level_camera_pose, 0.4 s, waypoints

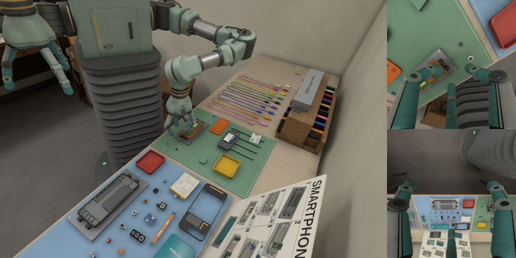R -352 270 485, 0 100 0, 89 0 45, 142, tips 0 -82 147, 71 41 147, -71 41 147. L -25 525 614, 0 100 0, -67 0 -74, 46, tips 0 38 147, 24 -14 147, -24 -14 147. Base. Camera 584, 4 65 76, 100 -6 0
R412567371500600500589500545142t500500500i500500500m500500500 L494631404500600500433500426046t500500500i500500500m500500500 B500500500

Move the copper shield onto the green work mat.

L497631406500600500436500423018t500482498i487507496m513507496
